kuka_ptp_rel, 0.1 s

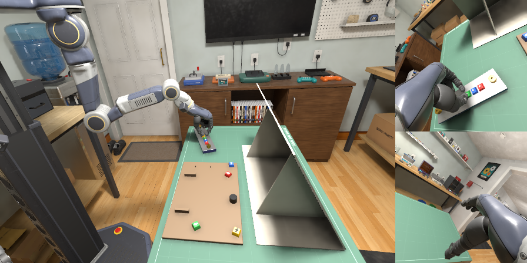R joints 59 96 -135 128 -23 -74 127, 485 -237 250, 64 -5 -77, 76 -6 64, 96, tips 15 -12 123, 21 106 124, 4 106 125, -13 107 122, -28 104 102. L joints 47 3 -14 99 -3 -65 6, 420 424 45, 0 0 -100, -79 -62 0, 0, tips 15 -37 123, 16 -57 124, 6 -43 72, -10 -40 64, -21 -39 58. Torso joints 689. Base. Camera 734 -234 471, -40 77 -49, 90 43 -7

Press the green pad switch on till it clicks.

L: PTP_REL {A1 0.00, A2 -0.05, A3 -0.01, A4 -0.02, A5 -0.02, A6 0.07, A7 0.02}
L: GRIP(2.7)
L: SET_thumb({thumb_x 0.1, thumb_y -6.0, thumb_z 0.1})
L: SET_index({index_x 0.7, index_y 6.0, index_z 0.2})
